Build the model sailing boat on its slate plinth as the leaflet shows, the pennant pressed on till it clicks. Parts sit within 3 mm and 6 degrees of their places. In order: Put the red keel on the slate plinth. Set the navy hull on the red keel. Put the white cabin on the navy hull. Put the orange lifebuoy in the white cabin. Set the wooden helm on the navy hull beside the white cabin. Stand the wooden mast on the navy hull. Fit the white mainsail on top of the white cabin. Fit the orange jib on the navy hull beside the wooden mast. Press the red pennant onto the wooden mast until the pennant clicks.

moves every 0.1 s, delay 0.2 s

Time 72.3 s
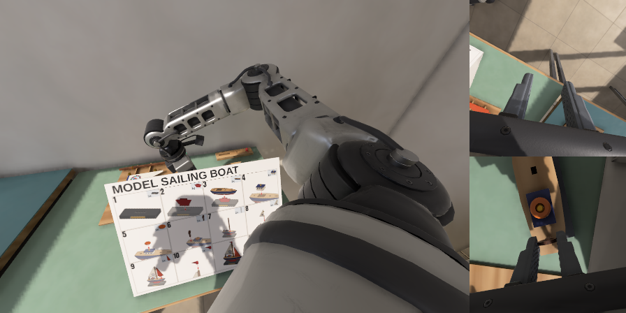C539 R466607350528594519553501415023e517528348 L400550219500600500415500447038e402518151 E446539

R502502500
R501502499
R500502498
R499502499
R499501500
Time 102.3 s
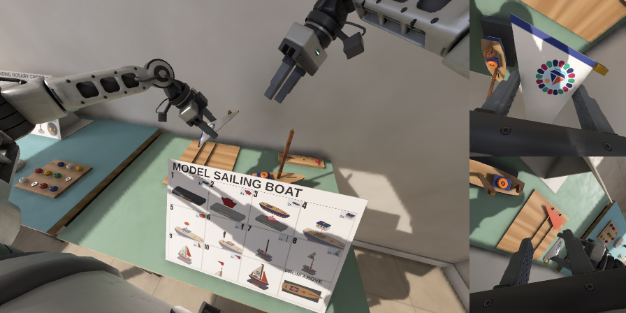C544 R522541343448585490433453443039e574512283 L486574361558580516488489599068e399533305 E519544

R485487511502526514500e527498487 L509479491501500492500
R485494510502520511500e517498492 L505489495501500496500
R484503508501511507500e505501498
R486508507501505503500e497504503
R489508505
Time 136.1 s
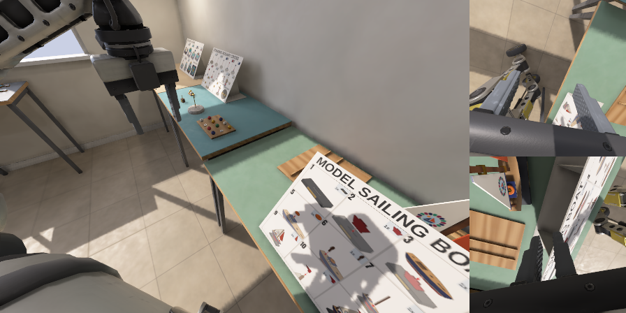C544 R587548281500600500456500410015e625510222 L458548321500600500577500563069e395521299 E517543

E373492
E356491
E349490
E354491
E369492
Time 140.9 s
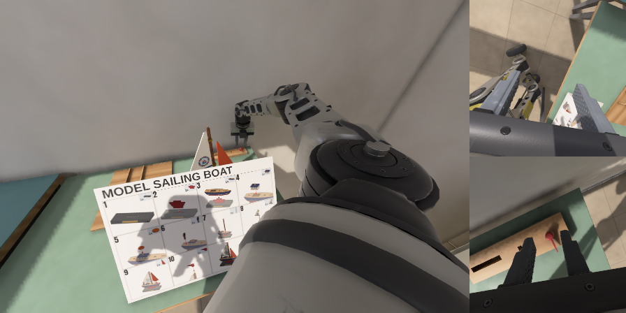C539 R509620423498597524600500508033e539539350 L401549216500600500463500593069e403522149 E445539

R500515500
R500510500
R500506500
R500503500
R500501500
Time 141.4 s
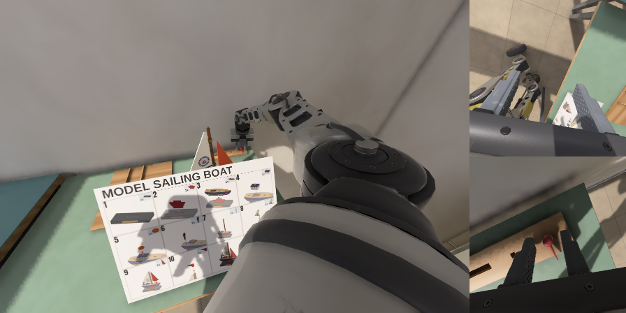C539 R509628423498597524600500508033e536544350 L401549216500600500463500593069e403522149 E445539

hold
R500500500500500500467
R500500500
hold
hold
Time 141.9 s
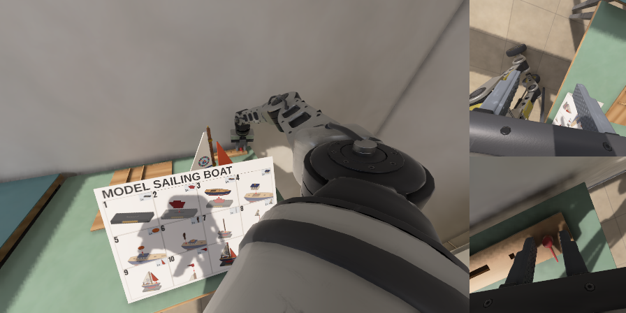C539 R509629423498597524600500508015e535544350 L401549216500600500463500593069e403522149 E445539

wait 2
R500496500
R500492500
R500486499500501500500
R500478498500502500500
R497468492500507500500
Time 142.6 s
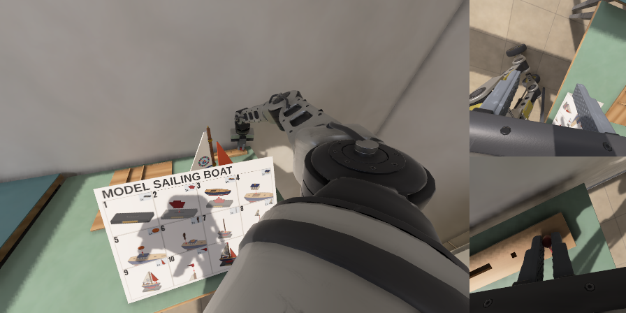C539 R509627423498597524600500508011e536543350 L401549216500600500463500593069e403522149 E445539

R495459486500512500500
R493453482500516500500
R492450479500518500500
R491449478500519500500
R491449478500520500500e508484497
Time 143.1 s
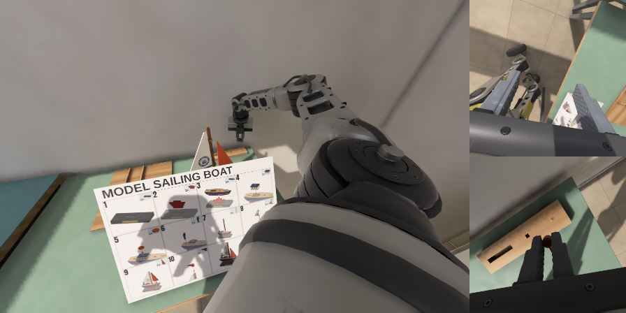C539 R507608417502597525600500491011e547533349 L401549216500600500463500593069e403522149 E445539

R491449478499520500500
R491449478499520500500
R492450478500520499500
R491450477500519499500
R489452475500519500500
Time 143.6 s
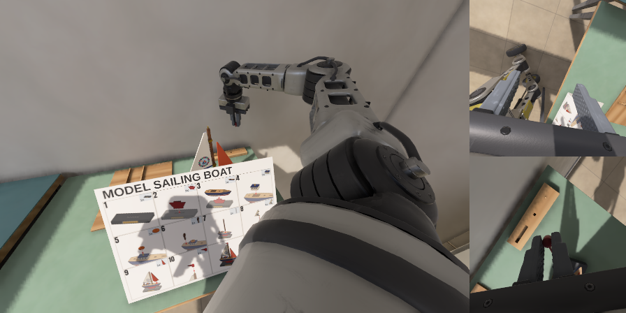C539 R502580405510597523590501456011e552525347 L401549216500600500463500593069e403522149 E445539

R488457472500520500500
R487467467499520500500
R484477462499519500500e490485499
R481486456500519499500
R479494452500519499500
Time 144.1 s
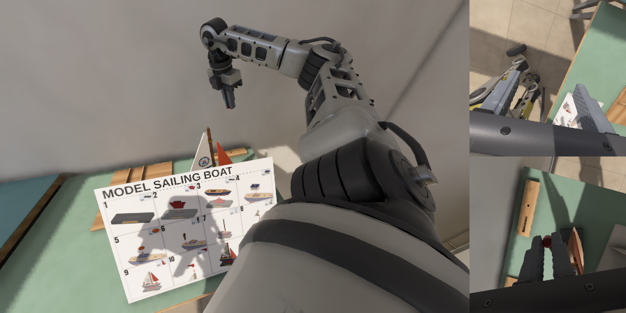C539 R496556390518597518567501426011e548518347 L401549216500600500463500593069e403522149 E445539

R480500453500518500500
R482504458499516500500
R488508474499510500500
R495511490499504500500
R499508498
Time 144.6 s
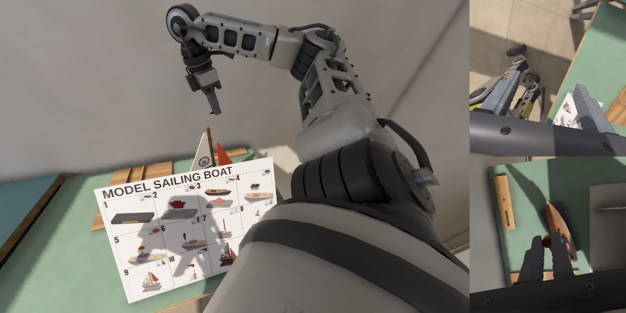C539 R486552366524596512539502408011e542513347 L401549216500600500463500593069e403522149 E445539

hold
hold
hold
R498502500
R495503499
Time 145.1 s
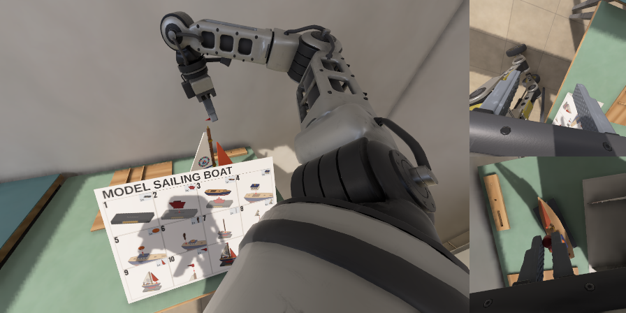C539 R484555363525596510536501407011e541514347 L401549216500600500463500593069e403522149 E445539

R490504497500500501500
R488505496
R490506497
R494506498
R498505499
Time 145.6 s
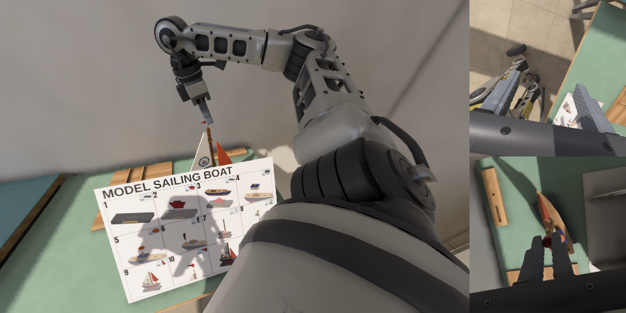C539 R480558362524597510536501407011e539514347 L401549216500600500463500593069e403522149 E445539

R500505500
R500505500
R500505500
R500504500
R500504500
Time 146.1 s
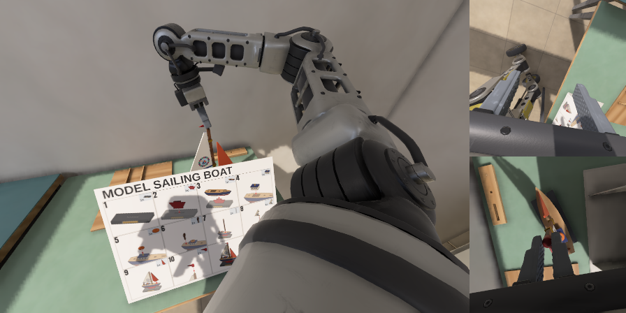C539 R479560361524597510536501407011e537514347 L401549216500600500463500593069e403522149 E445539

hold
hold
hold
R501504501e502498499
R502505501
R502507502
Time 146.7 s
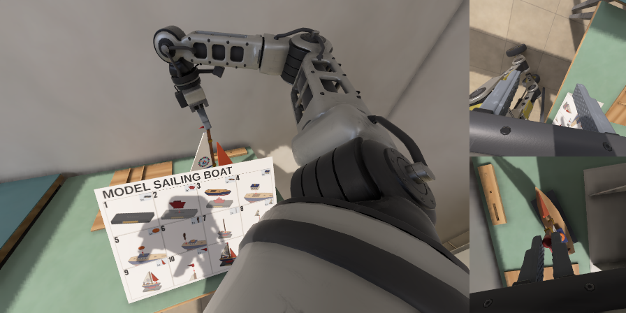C539 R479561362524597510536501407011e537515348 L401549216500600500463500593069e403522149 E445539

R503509502
R503510502
hold
R502511502
hold
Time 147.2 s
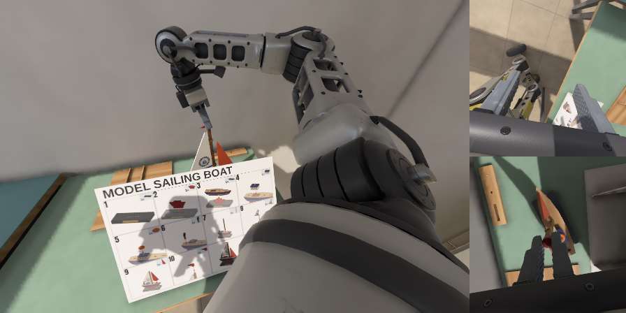C539 R480561362523597511536502407011e538514348 L401549216500600500463500593069e403522150 E445539

hold
R502512502
R501514502
R501516502
R502518502
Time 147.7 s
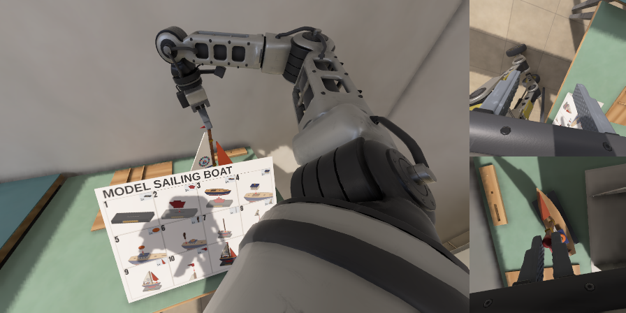C539 R480561362523597511536502407011e538514348 L401549216500600500463500593069e403522150 E445539

R502518502
R502517503
R503516502
R503515502
hold
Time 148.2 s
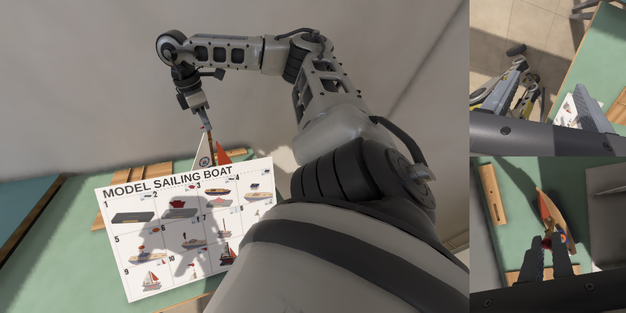C539 R479563363523597511535502407011e538515348 L401549216500600500463500593069e403522150 E445539

hold
R502511502
R501507501
R501502500
R500497500
R500495500
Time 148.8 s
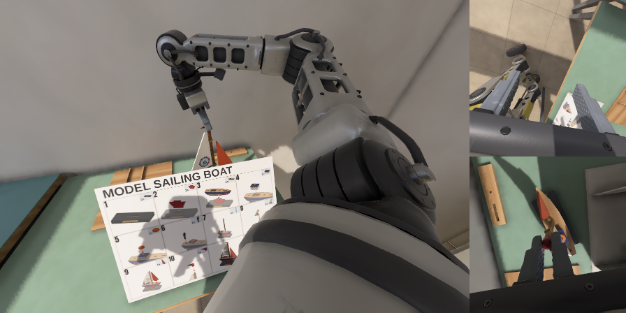C539 R479563362524597511536502407011e538515348 L401549216500600500463500593069e403522150 E445539

R499495499
R499497499
hold
hold
hold
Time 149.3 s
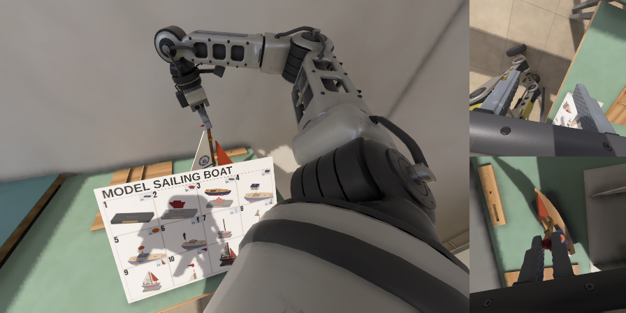C539 R479561362524597510536501407011e538514347 L401549216500600500463500593069e403522149 E445539

R500501500500503500500
R500503500500505500500
R500504500
R500504500500502501500
R500504500
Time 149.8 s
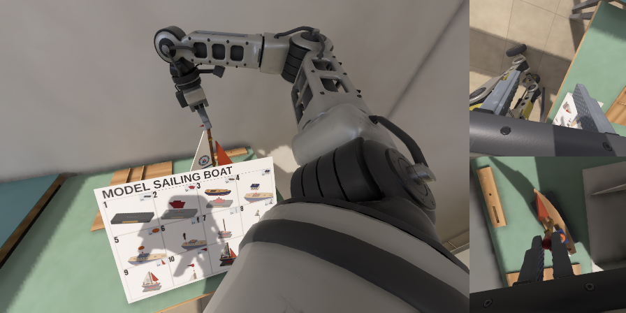C539 R479562362524597509532501405011e537514347 L401549216500600500463500593069e403522149 E445539

R500503500500500500514
hold
hold
hold
R501499500
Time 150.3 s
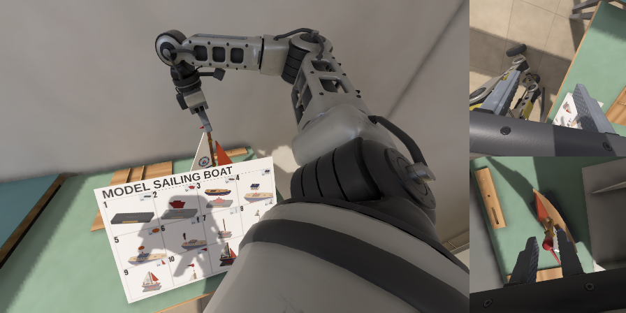C539 R479563362524597509531501405025e538515348 L401549216500600500463500593069e403522149 E445539

R500492499
R500484496499499501500
R498481481498493504500
R498482465497486507500
R497485452496481509500e515497497
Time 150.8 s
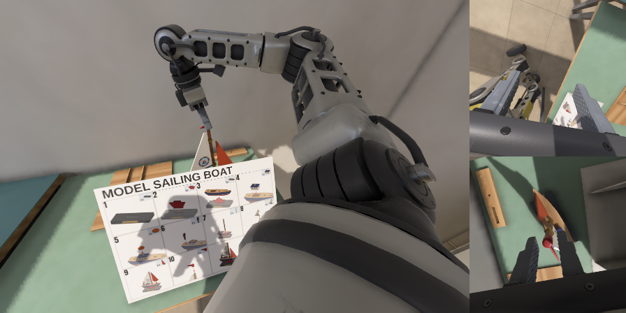C539 R479560361523597508531501405025e538514347 L401549216500600500463500593069e403522149 E445539

R497487446494479510500e514497497
R498489449493481509500e510497497
R498491457493484507500
R498494470495488505500
R499497482497493503500
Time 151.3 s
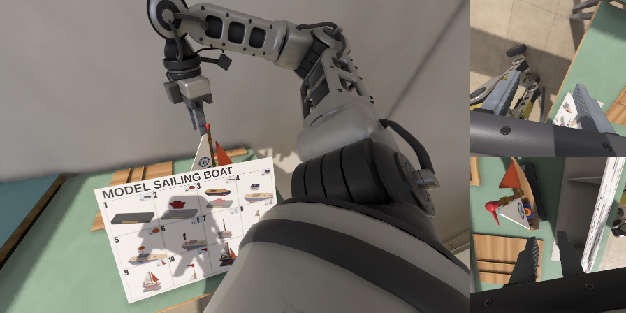C539 R478552337505600505560501420025e545513346 L401549216500600500463500593069e403522149 E445539

R500499491498497501500
hold
hold
hold
R502499505499500501500
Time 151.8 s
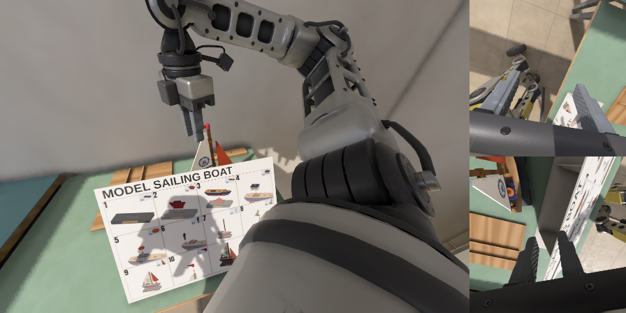C539 R478550327500600500570500428025e545512346 L401549216500600500463500593069e403522149 E445539

R504496511498501502500
R508493521495502505500
R512491531493502507500
R516492538492502509500
R518495541491503510500
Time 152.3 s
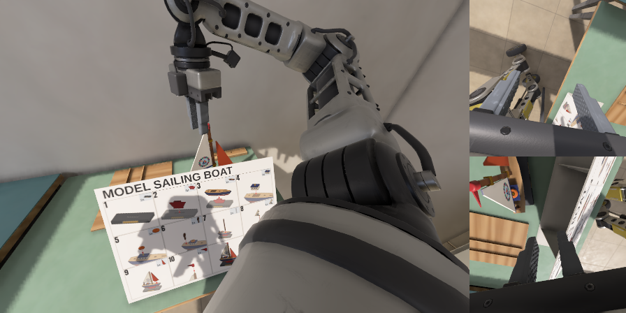C539 R480547334494600495568500427025e550515346 L401549216500600500463500593069e403522149 E445539

R517506540491503510500
R514519536491503510500
R511532531491503511500
R510541527491503511500
R510545525491503511500
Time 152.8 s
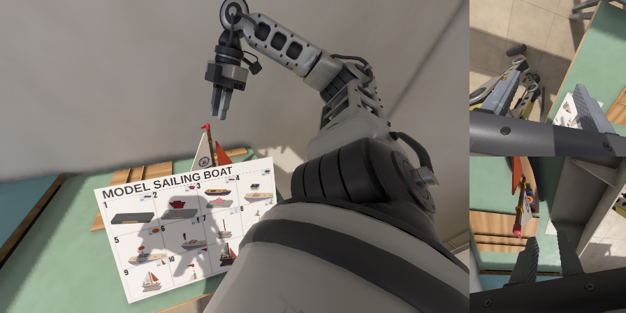C539 R489551355475594478565499424025e563527343 L401549216500600500463500593069e403522149 E445539

R510546525492504511500
R509546525492504511500
R508545524492503511500
R503539516494502508500
R498530507497501505500
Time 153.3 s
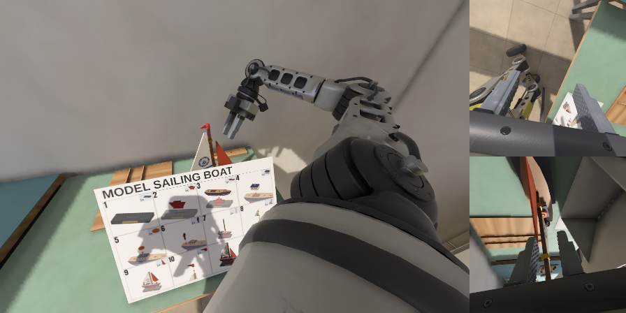C539 R494576369454582465560499420025e571535338 L401549216500600500463500593069e403522149 E445539

R495520500
R494512497
hold
R499501499
hold
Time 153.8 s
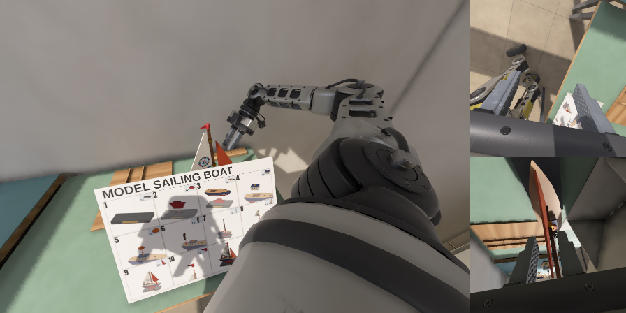C539 R493589371449577462559499419025e569535340 L401549216500600500463500593069e403522149 E445539

hold
R499502499
R497505497
R494509496
R493512495
R493512495
R495510495
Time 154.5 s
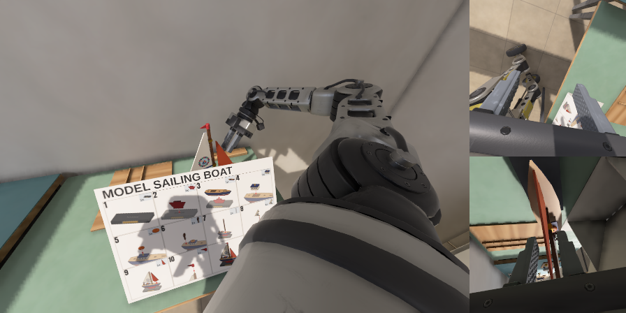C539 R491591370449577462559499419025e569535340 L401549216500600500463500593069e403522149 E445539

R496506497
R498504499
hold
hold
R500500500500501500475
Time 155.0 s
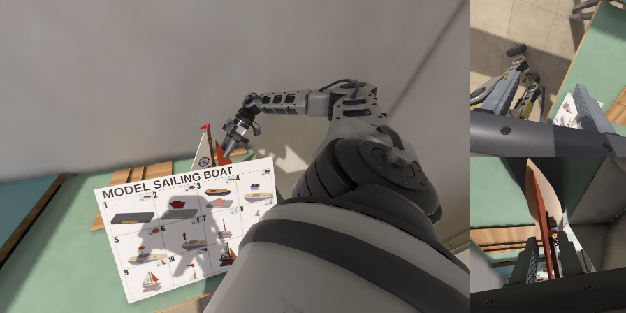C539 R489596368449577462559499419025e568535341 L401549216500600500463500593069e403522149 E445539

hold
hold
hold
hold
hold
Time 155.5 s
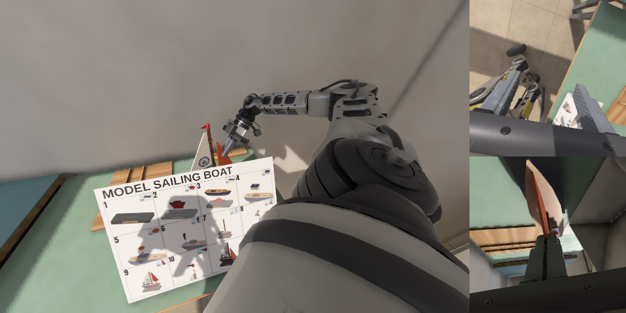C539 R489596368448577463558499419002e568535341 L401549216500600500463500593069e403522149 E445539

R500500500500500500522
hold
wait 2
R501498501
R504494503
R508488506
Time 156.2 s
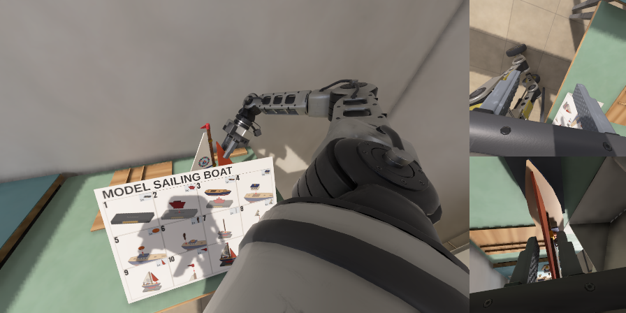C539 R489596368448577463558499419024e568535341 L401549216500600500463500593069e403522149 E445539

R512481509
R515474511
R517469512
R517467512
R515468511500499500500
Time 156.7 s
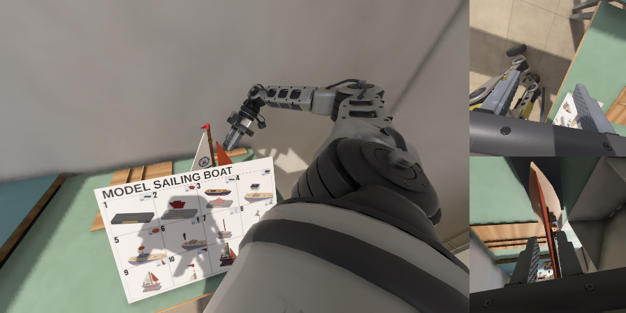C539 R495586373448577463558499419024e571536339 L401549216500600500463500593069e403522149 E445539

R512474509
R508483506
R504491503
hold
hold
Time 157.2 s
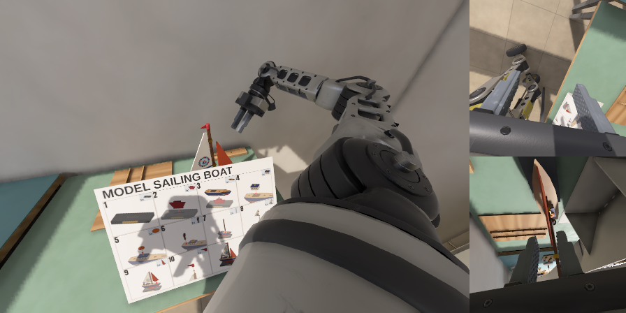C539 R502573377449577462559499419024e571535339 L401549216500600500463500593069e403522149 E445539

hold
R500500500
hold
hold
hold
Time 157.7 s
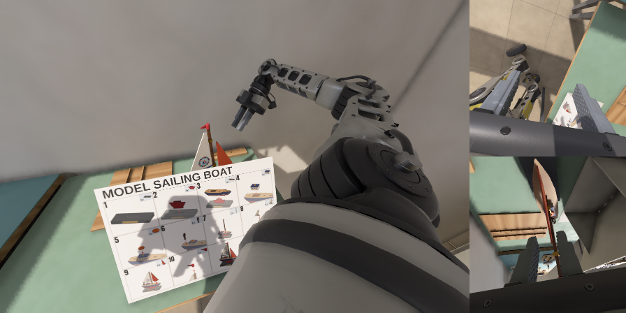C539 R502572378449577462559499419024e571535339 L401549216500600500463500593069e403522149 E445539

hold
hold
hold
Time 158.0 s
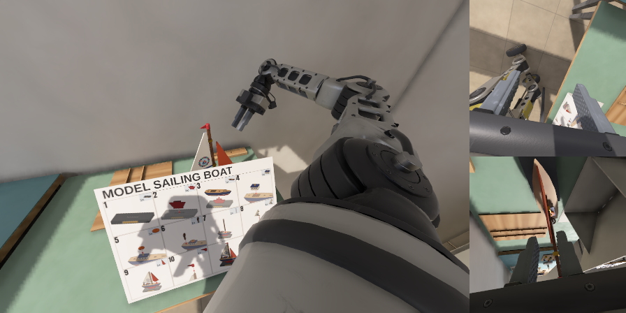C539 R502572378449577462559499419024e571535339 L401549216500600500463500593069e403522149 E445539

hold
hold
hold
hold
hold
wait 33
done
